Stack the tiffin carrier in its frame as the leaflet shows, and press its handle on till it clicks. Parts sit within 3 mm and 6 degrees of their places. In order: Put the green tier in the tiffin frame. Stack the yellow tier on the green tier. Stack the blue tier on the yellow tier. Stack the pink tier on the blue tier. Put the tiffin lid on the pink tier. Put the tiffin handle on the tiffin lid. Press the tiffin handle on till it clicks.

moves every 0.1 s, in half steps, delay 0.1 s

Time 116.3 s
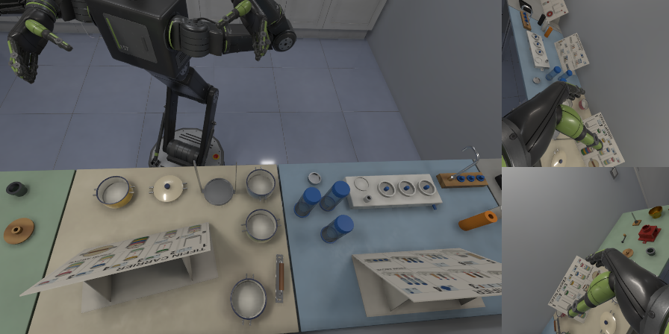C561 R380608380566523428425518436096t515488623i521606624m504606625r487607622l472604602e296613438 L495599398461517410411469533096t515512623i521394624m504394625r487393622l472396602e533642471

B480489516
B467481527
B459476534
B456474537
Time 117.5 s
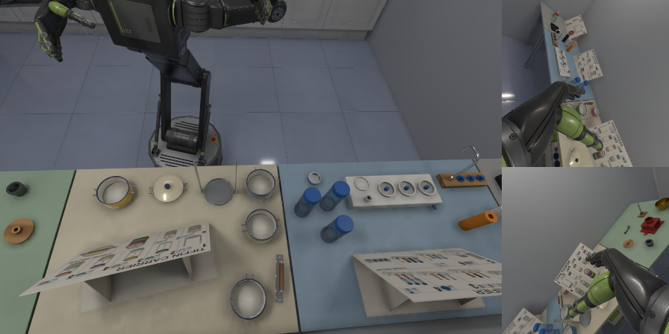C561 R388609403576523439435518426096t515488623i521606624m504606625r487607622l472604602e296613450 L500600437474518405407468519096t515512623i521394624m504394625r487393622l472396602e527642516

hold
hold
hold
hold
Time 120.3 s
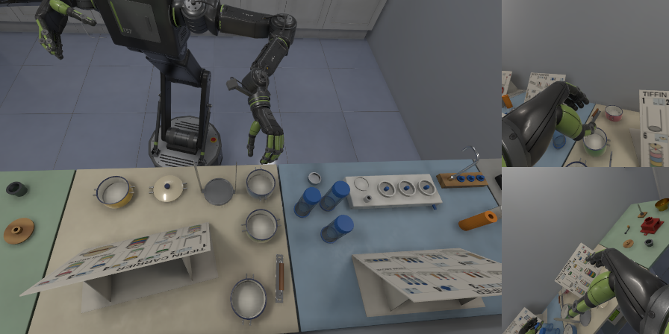C561 R388608405576523439435518426096t515488623i521606624m504606625r487607622l472604602e296613451 L510657344478571434438542566039t515480624i521426625m504426625r488425622l472423609e532635464

L502596457502514472500
L502598460504512471500
L503600462505512472500e478534450
L501598463503512473500e474534452
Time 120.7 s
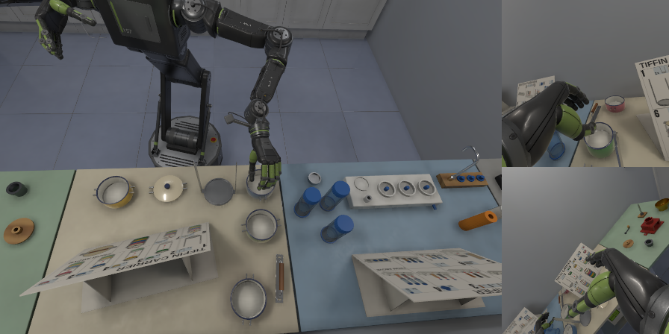C561 R388608405576523439435518426096t515488623i521606624m504606625r487607622l472604602e296613451 L511679334486577438455551574039t515480624i521426625m504426625r488425622l472423609e528641455

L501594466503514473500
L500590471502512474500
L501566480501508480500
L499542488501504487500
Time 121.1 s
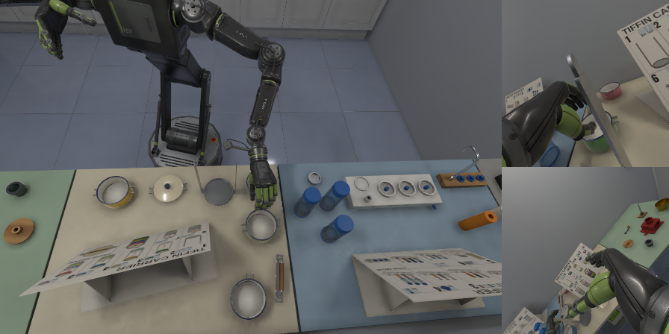C561 R388608405576523439435518426096t515488623i521606624m504606625r487607622l472604602e296613451 L512700327495581441474556579039t515480624i521426625m504426625r488425622l472423609e523650445

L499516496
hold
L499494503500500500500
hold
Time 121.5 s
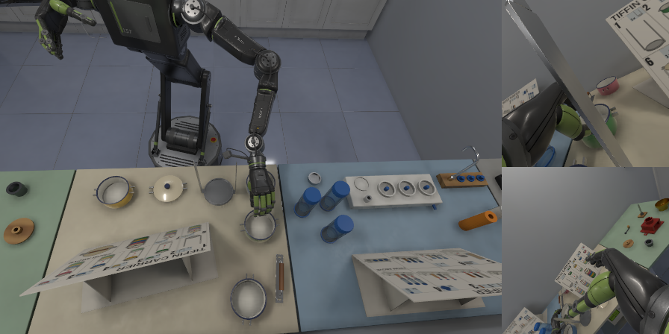C561 R388608405576523439435518426096t515488623i521606624m504606625r487607622l472604602e296613451 L512707325499581442478557579039t515480624i521426625m504426625r488425622l472423609e520654442

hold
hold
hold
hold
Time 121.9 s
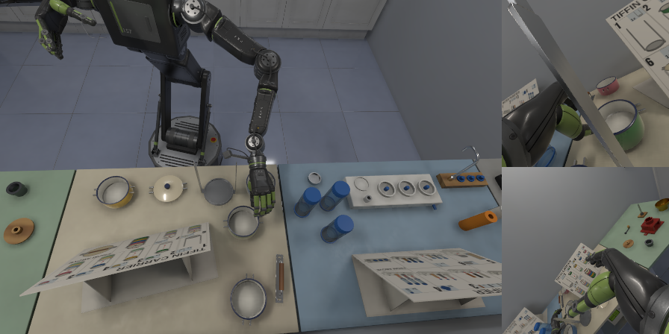C561 R388608405576523439435518426096t515488623i521606624m504606625r487607622l472604602e296613451 L512706325498581442478556580039t515480624i521426625m504426625r488425622l472423609e520654442

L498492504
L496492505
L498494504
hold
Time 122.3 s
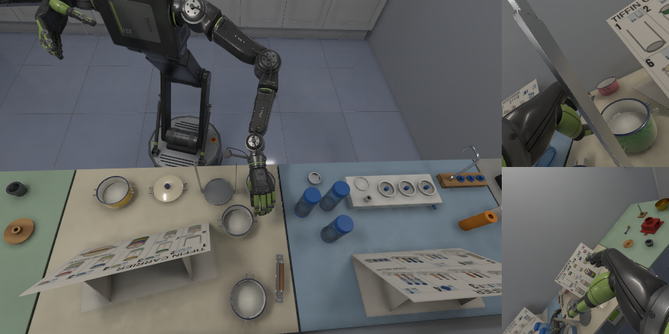C561 R388608405576523439435518426096t515488623i521606624m504606625r487607622l472604602e296613451 L512706325498581442478557580039t515480624i521426625m504426625r488425622l472423609e520653443

hold
hold
L498490504500506500500
L496484505500512500500
L488476508499518498500
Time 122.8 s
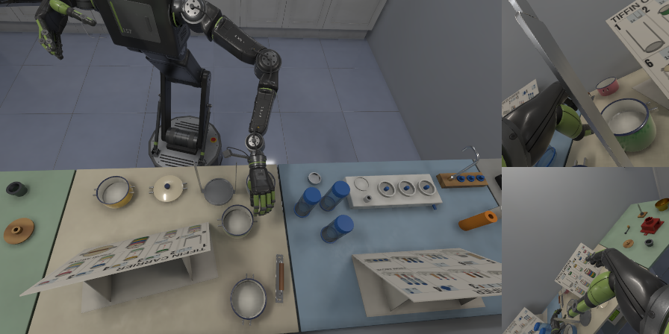C561 R388608405576523439435518426096t515488623i521606624m504606625r487607622l472604602e296613451 L512705325497581442480556580039t515480624i521426625m504426625r488425622l472423609e521653443

L477474513499526498500
L470480516500532500500
L466488518500534500500
L464496518500534500500
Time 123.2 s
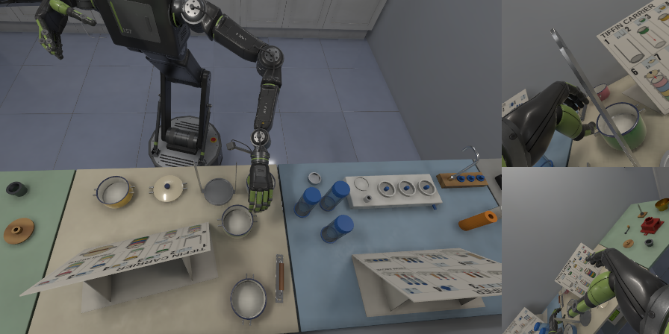C561 R388608405576523439435518426096t515488623i521606624m504606625r487607622l472604602e296613451 L508701327487581443495557582039t515480624i521426625m504426625r488425622l472423609e523652446

L462502519500534500500
L467510516500532500500
L476518514500530500500
L485518510498522501500
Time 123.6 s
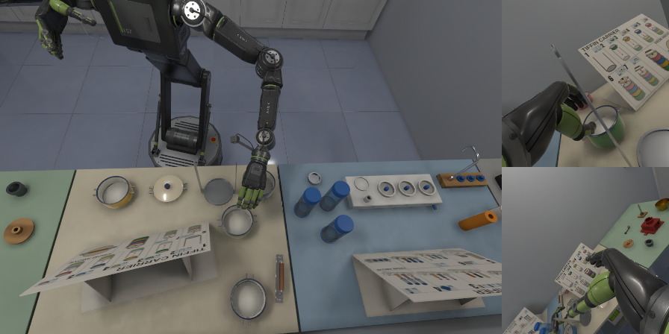C561 R388608405576523439435518426096t515488623i521606624m504606625r487607622l472604602e296613451 L500702331474581448515556581039t515480624i521426625m504426625r488425622l472423609e522656447

L493512505498514501500
L497506502500508500500
hold
hold
